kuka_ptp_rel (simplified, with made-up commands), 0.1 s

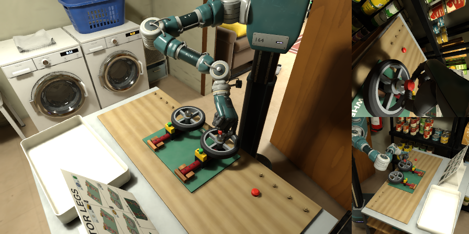R joints 78 47 -105 127 25 -56 36, 470 -45 121, 36 -22 -91, 54 84 1, 11, tips 19 28 107, 18 63 108, 6 45 62, -10 43 56, -22 42 51. Torso joints 791. Base. Camera 1060 118 703, -67 -39 -64, -47 88 -5

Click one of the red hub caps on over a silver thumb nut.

PTP_REL {A1 -0.11, A2 -0.11, A3 0.01, A4 -0.26, A5 -0.06, A6 0.13, A7 -0.03}
GRIP(0.0)
